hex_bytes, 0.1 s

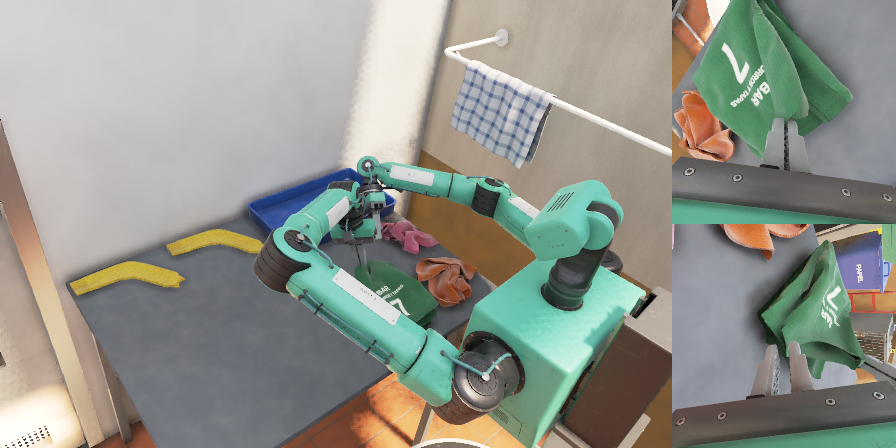R 211 990 1240, 16 64 -75, 14 -76 -63, 12. L 152 944 1070, 31 95 -8, -92 32 22, 2. Base. Camera 1100, 5 61 79, 100 -9 0

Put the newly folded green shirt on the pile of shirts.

800800800800800800E457F67A17E87DD7F87EAFED800800800
